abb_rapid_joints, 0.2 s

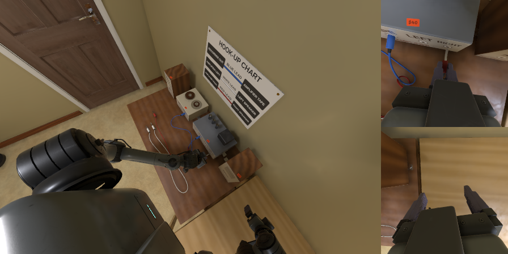R joints -27 -8 7 131 2 -83 -12, 337 -268 140, 34 0 -94, 1 -100 0, 94. L joints -8 28 -47 112 15 -64 29, 364 107 56, 47 -9 -88, -18 -98 0, 13. Torso joints 595. Base. Head 49 66. Camera 199 45 865, 27 31 -91, 75 -66 0
T_ROB_R: MoveAbsJ [-27.4,-7.8,6.7,131.4,1.5,-83.5,-12.2], vmax, fine, tool0;
T_ROB_R: g_MoveTo 94.0;
T_ROB_L: MoveAbsJ [-7.6,27.9,-46.8,112.5,15.0,-64.3,28.7], vmax, fine, tool0;
T_ROB_L: g_MoveTo 12.7;
Set_torso [594.9];
Set_base [0.0,0.0,0.0];
Set_head [48.8,65.8];

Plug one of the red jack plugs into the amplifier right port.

T_ROB_R: MoveAbsJ [-27.4,-7.8,6.7,131.4,1.5,-83.5,-12.3], vmax, fine, tool0;
T_ROB_L: MoveAbsJ [-7.3,26.9,-45.5,111.7,13.4,-64.4,28.9], vmax, fine, tool0;
T_ROB_L: g_MoveTo 0.0;
Set_base [-0.1,0.0,0.0];
Set_head [48.7,65.8];
